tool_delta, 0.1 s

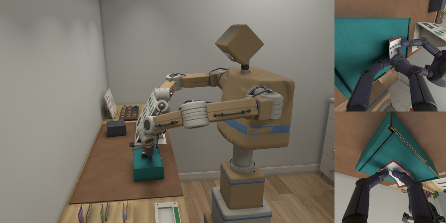R -120 603 1257, -38 83 -41, 74 0 -67, 6, tips 0 -11 146, 0 11 147. L -97 595 1198, 0 72 69, -5 -69 72, 0, tips 0 6 145, 0 -5 145. Base. Camera 693, -1 30 95, 100 3 0

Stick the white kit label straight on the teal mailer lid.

R503500505500500500501t500500500i500500500 L500499501500500500500t500476485i500535475 B500500500
